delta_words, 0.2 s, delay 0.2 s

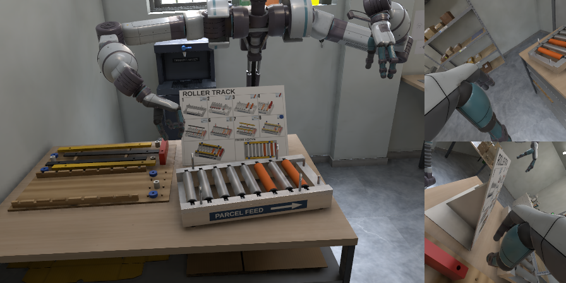R -174 524 1222, 14 95 -27, 99 -12 7, 18, tips 22 31 153, 23 85 155, 8 54 93. L 601 332 1311, 0 100 0, -4 0 100, 119, tips 21 14 152, 30 -130 154, 6 -130 154. Base. Camera 1512, -2 42 91, 100 5 0

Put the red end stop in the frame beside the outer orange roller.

R left 66 down 22 away 59 cw 2 tipright 1 close 1t500500500i499500500m500500500 L right 0 tipaway 0t500500500i500500500 B500500500
